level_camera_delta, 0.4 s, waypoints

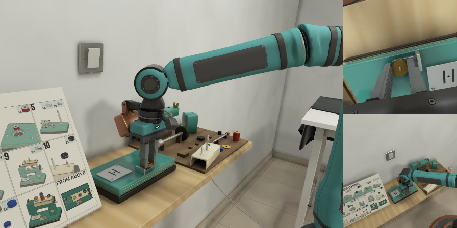R -39 343 731, 0 100 0, -57 0 -82, 25. Base. Camera 405, 2 27 96, 100 -7 0

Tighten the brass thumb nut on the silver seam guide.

R500500501500405501515 B500500500
